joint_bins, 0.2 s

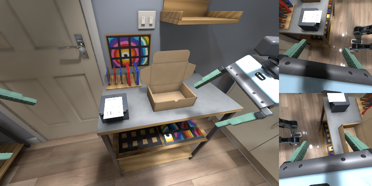R joints 120 79 -55 131 -62 74 -40, 401 -233 997, 24 59 -77, 95 2 31, 110. L joints 114 78 -48 131 -63 76 -39, 403 239 995, 24 -58 -78, -95 1 -30, 110. Torso joints 284. Base. Camera 235 -12 1194, 76 -12 -64, -15 -99 0

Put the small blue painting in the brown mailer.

128 127 128 128 127 128 129 255 128 128 128 128 128 128 127 255 128 137 106 129
